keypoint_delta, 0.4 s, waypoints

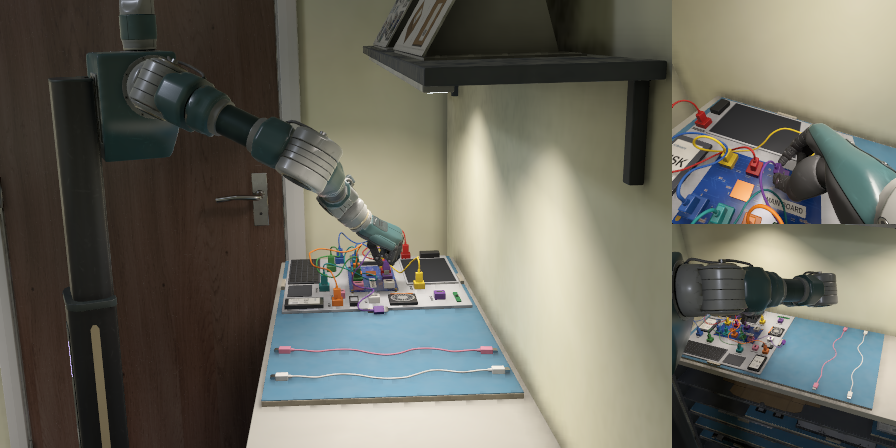R 101 521 1840, 2 91 42, 100 1 -6, 4, tips 14 34 124, 16 60 125, 6 45 63, -10 43 56, -22 42 51. Camera 593, -1 23 97, 100 3 0

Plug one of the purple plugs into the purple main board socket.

R503493515502515460493515462t501508498i501492498m500500500r500500500l500500500
